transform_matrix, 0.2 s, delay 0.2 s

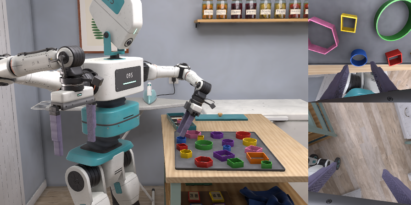R 307 -523 1096, 0 0 -100, 0 -100 0, 128. L 283 257 917, -36 -27 -89, 61 -79 0, 60. Base. Camera 975 -1213 1418, -49 85 -21, 87 50 -1
right matrix: 1.000 0.000 0.000 0.307 0.000 -1.000 0.000 -0.523 0.000 0.000 -1.000 1.096; gripper: 0.128
left matrix: 0.706 0.611 -0.358 0.283 0.546 -0.792 -0.274 0.257 -0.451 -0.002 -0.893 0.917; gripper: 0.060
base: 0.000 0.000 0.000

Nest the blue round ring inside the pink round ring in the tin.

right matrix: 1.000 0.000 0.000 0.308 0.000 -1.000 0.000 -0.522 0.000 0.000 -1.000 1.096
left matrix: 0.706 0.611 -0.358 0.283 0.546 -0.792 -0.274 0.257 -0.451 -0.002 -0.893 0.898; gripper: 0.045
